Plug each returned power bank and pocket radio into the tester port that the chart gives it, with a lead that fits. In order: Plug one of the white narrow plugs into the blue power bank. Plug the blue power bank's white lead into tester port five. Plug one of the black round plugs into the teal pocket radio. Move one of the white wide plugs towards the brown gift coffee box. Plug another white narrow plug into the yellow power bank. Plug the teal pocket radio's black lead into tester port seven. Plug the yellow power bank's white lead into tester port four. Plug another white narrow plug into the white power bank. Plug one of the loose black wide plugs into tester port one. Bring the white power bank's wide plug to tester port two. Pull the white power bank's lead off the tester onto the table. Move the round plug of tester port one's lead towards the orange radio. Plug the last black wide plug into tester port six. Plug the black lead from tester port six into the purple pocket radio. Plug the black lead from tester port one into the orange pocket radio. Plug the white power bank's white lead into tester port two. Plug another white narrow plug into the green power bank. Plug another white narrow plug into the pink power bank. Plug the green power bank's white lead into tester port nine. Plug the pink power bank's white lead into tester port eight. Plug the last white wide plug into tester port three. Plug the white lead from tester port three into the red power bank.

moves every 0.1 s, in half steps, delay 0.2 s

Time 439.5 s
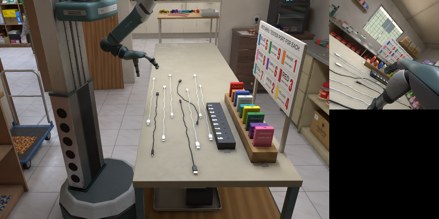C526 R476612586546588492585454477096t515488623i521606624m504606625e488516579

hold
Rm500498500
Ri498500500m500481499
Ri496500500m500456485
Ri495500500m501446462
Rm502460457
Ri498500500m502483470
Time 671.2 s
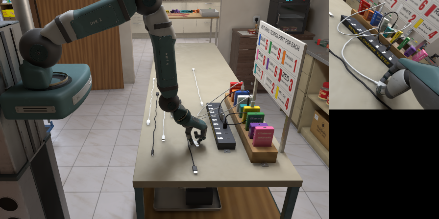C526 R530654485499600508599499516004t515533624i516560626m507544568e487516468

R495504505473460492500
R495504503473460490500
R495506503472460488500
R495506505474460486500
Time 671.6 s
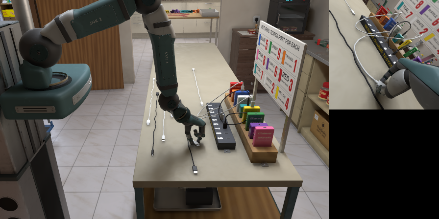C526 R530654486506599490591499542004t516533624i516560626m507545567e486515470

R495506505473460484500
R497506503475462482500
R497508503476464477500
R497508503477464475500
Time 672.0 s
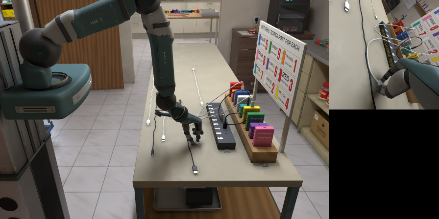C526 R530654486523594476574499567004t516533624i516560626m507545567e486516472

R499510502477466473500
R500510500476468469500
R500512500477470467500
R502512500479474464500
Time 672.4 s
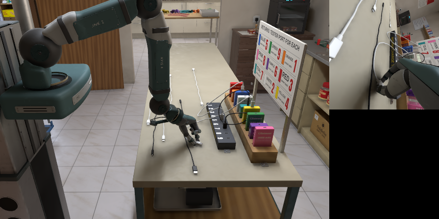C526 R531654486548582469555499583004t515533624i516560626m507545567e487521475

R502514500478476462500
R502512500484482469500
R502508500492492485500
hold
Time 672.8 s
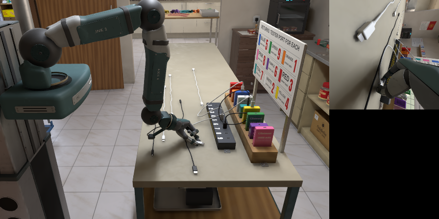C526 R532655486572562469540499592004t515533624i516560626m507545567e489531477

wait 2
Rt501510498i502490497
Rt501515495i502485494m500500499
Rt502517495i503484494m500500497
R500500500500500502500i503484494
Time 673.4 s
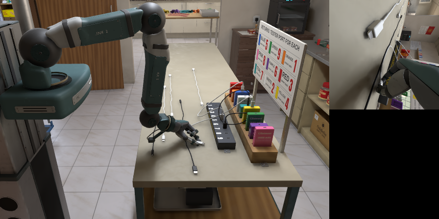C526 R532655486573561469539499592003t515533625i516560626m507545567e489532477

R502470501505506513500
R506436507514512523500m500500499
R509414529523518527500t501515495i502485495m500500499
R511410551532520527500
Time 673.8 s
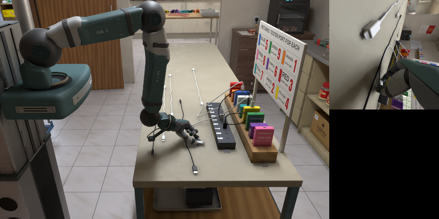C526 R533651487569566469542499591003t515534625i516559625m507545564e487522476

R515412566537522526500t502516495i502484494
R517418570537522524500
R522426571537524524500
R526436572537526524500
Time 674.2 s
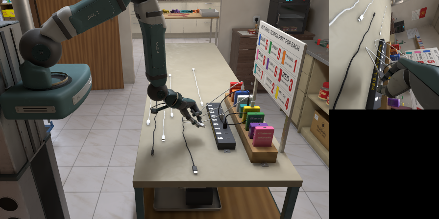C526 R534633498550584478556488582003t514534625i516559625m507545563e477502477

R532450570537528524500
R537464567537528524500
R543480564535530524500
R548492560532530523500
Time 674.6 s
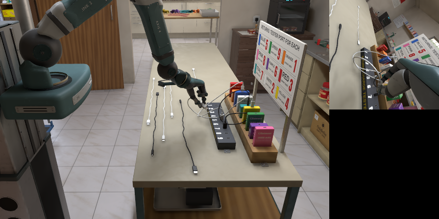C526 R540621514531595495574479564003t514534625i516559625m507545563e472496478

R549504556532532523500
R551512549532534523500
R551526539530534521500
R550536529530532519500
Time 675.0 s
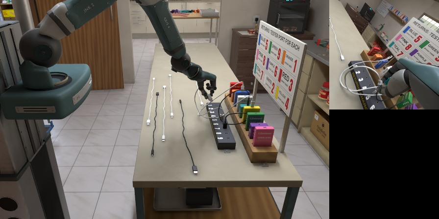C526 R550620527514598514590481539003t514534625i516559625m507545563e475503482

R546544517525530517500
R541548508522528515500
R538548505519526512500
R533542502517522510500t503517494
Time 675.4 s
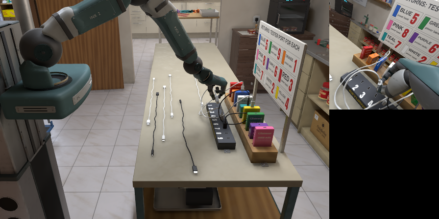C526 R560628533505595531599490514003t514534625i516559625m507545563e481515484

R520524499510514506500
R506508499
hold
R500500498
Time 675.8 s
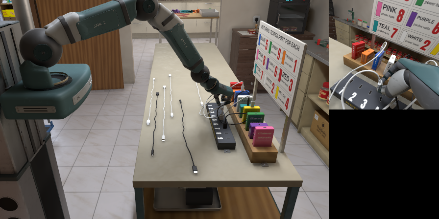C526 R565635535503592540600496500003t514534624i516559625m507545563e484523484

R499502496
R489518488504506501500t502518494i503483494
R481530480509510502500
R485528483506508500500
